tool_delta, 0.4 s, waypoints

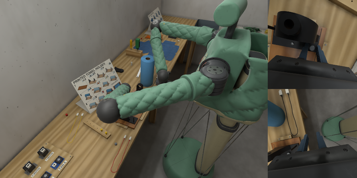R 244 975 1091, 16 93 34, 91 0 -42, 29. L -101 1053 898, -15 94 -31, -91 0 42, 27. Base. Camera 1098, 0 67 75, 100 1 0

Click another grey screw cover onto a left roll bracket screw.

R500500500500500500500 L500500501500499500473 B500500500
